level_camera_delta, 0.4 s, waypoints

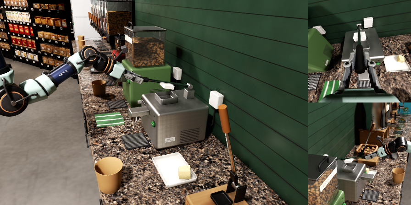R -60 323 939, 82 48 32, 32 10 -94, 22. Camera 644, 1 42 91, 100 -3 0

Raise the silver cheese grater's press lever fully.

R540409515496503507490
